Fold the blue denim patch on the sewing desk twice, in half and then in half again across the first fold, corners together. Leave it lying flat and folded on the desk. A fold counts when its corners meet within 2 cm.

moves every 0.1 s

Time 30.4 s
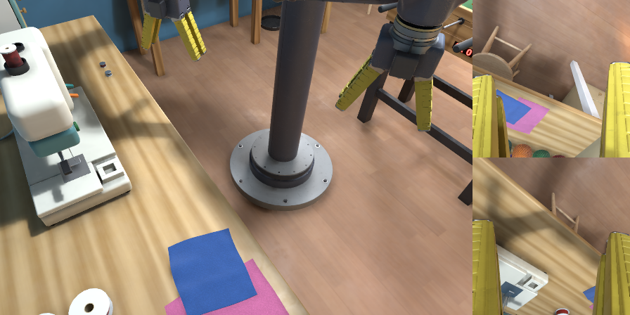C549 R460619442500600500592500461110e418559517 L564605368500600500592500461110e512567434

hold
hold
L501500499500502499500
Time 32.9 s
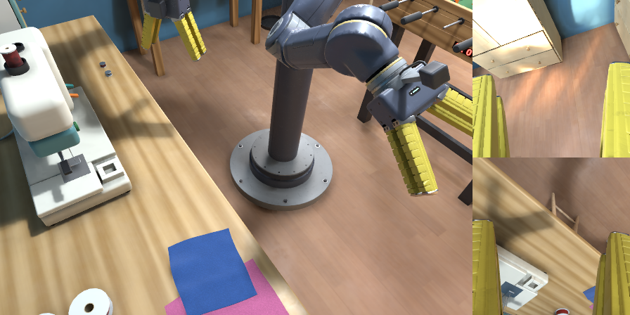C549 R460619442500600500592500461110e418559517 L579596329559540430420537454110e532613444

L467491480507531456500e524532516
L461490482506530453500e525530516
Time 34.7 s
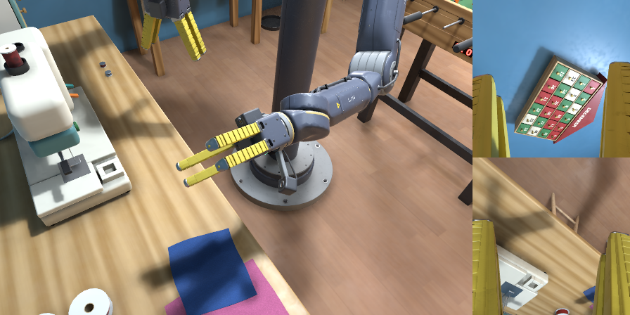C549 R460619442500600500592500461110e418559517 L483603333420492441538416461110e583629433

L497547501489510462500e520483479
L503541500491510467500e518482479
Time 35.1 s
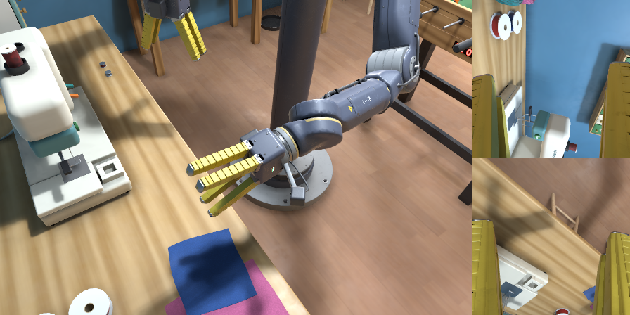C549 R460619442500600500592500461110e418559517 L484621333416524452490405472110e591622425

L511521498498509479500e511481481
L512515499499509482500e510481483
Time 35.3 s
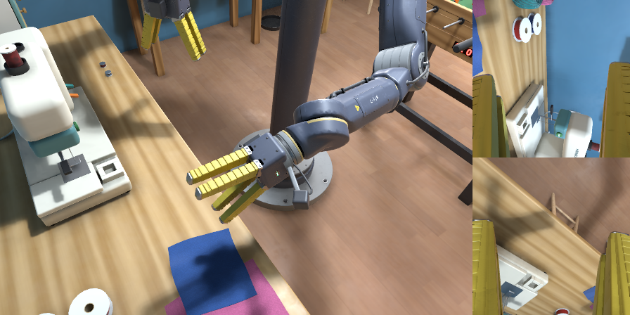C549 R460619442500600500592500461110e418559517 L486624333417533455477406474110e594618421

L512511500500508485500e510482484
L511507500500507488500
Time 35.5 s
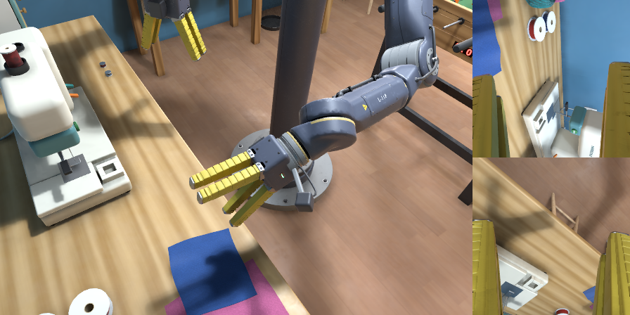C549 R460619442500600500592500461110e418559517 L489627333419544461463410476110e596614418

L510505500501506490500
L510503500501506491500
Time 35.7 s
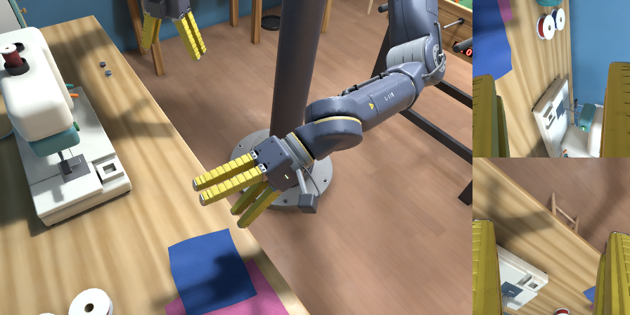C549 R460619442500600500592500461110e418559517 L491628333421550465456413478110e597611416

L508502501501505492500
L508500500501504494500
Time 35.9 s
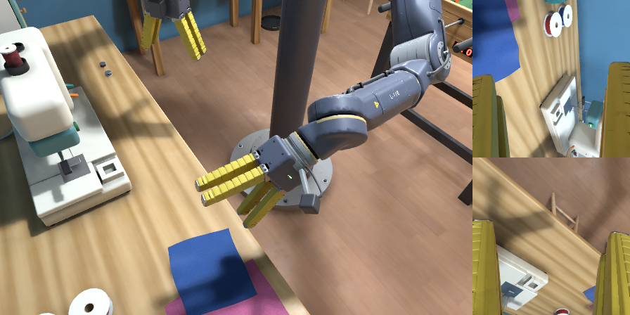C549 R460619442500600500592500461110e418559517 L493628333422554468450416479110e598609414

L506501500501503496500
L504501500501502497500
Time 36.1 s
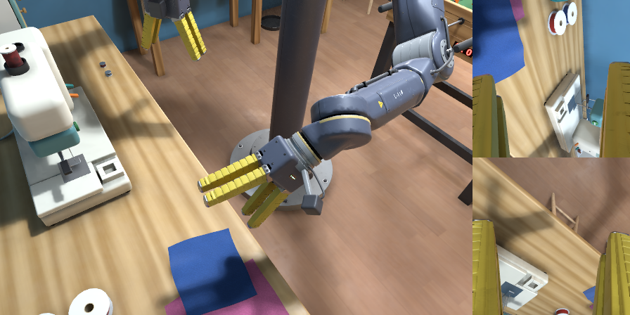C549 R460619442500600500592500461110e418559517 L494629333423556470447417479110e599607413

L502500500
hold
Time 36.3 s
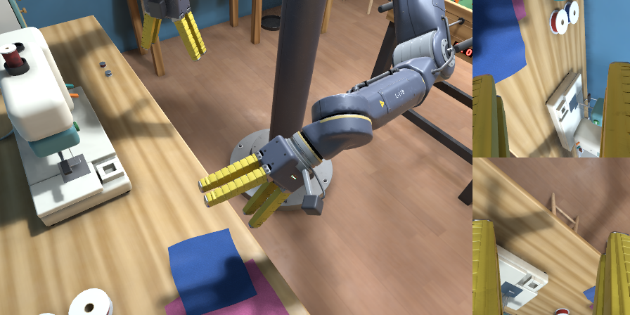C549 R460619442500600500592500461110e418559517 L495628333424557470447418479110e599606412

hold
hold
L497506500501500498460
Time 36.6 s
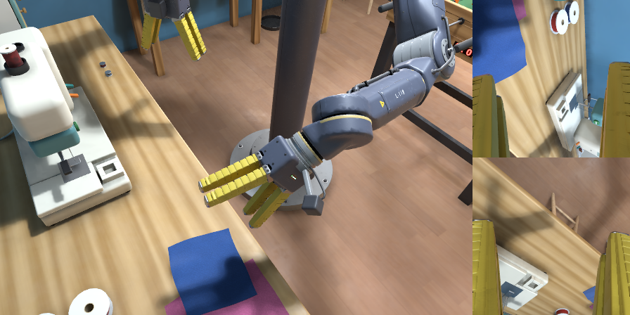C549 R460619442500600500592500461110e418559517 L495629333424557470447418479110e599606412

L493514499501500497460
L490522498502500495460
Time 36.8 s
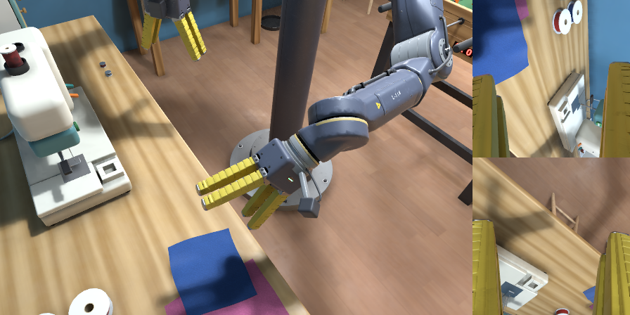C549 R460619442500600500592500461110e418559517 L494630333424559471445419479110e597606412

L489527497502500494500
L489529496502500494460
